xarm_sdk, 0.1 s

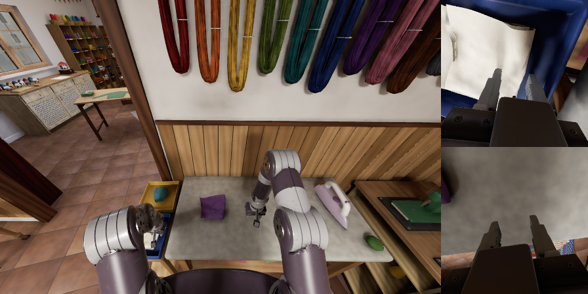R 425 -166 981, 4 0 -100, 1 -100 0, 49. L 401 384 832, 9 24 -97, 0 -97 -24, 42. Base. Camera 42 13 1781, 78 0 -63, 0 -100 1
right.set_servo_cartesian([425.0, -165.7, 981.4, -179.9, -2.3, 0.5])
right.set_gripper_position(447)
left.set_servo_cartesian([400.6, 383.7, 831.9, -165.8, -5.0, -1.3])
left.set_gripper_position(380)
base.move(0.0, 0.0, 0.0)

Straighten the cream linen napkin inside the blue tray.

right.set_servo_cartesian([421.9, -167.8, 983.3, -180.2, -2.5, 5.7])
right.set_gripper_position(415)
left.set_servo_cartesian([400.2, 385.3, 855.9, -167.2, -5.3, -1.2])
left.set_gripper_position(407)
